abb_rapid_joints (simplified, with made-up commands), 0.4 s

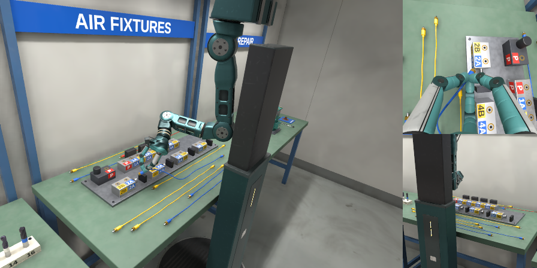R joints -20 -15 111 57 -103 49, 249 227 119, 15 53 -83, 86 -49 -15, 1, tips 0 -10 152, 5 3 150, -9 5 152. Torso joints 835. Base. Camera -421 887 730, 48 -78 -41, -82 -57 12
MoveAbsJ [-19.8,-15.4,110.7,57.4,-102.5,49.1], v10, fine, tool0;
g_MoveTo 1.0;
Set_thumb [0.0,-10.2,152.1];
Set_index [5.0,2.9,150.1];
Set_middle [-9.0,5.2,152.3];
Set_torso [835.4];
Set_base [0.0,0.0,0.0];

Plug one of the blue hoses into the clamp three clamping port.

MoveAbsJ [-6.1,-13.8,114.2,63.2,-103.5,82.2], v150, fine, tool0;
g_MoveTo 0.0;
Set_thumb [0.0,-3.4,148.9];
Set_index [0.2,0.0,147.0];
Set_middle [-1.0,0.2,148.0];
